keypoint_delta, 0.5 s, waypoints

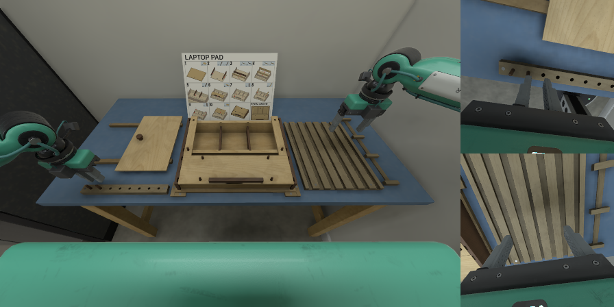R 417 376 412, 0 100 0, 100 0 -1, 90. L -438 441 245, 1 100 0, 100 -1 0, 21. Base. Head 0 52. Camera 505, 0 79 62, 100 0 0

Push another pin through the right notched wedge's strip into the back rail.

R500500501 L481514493499500500499500500 B500500500
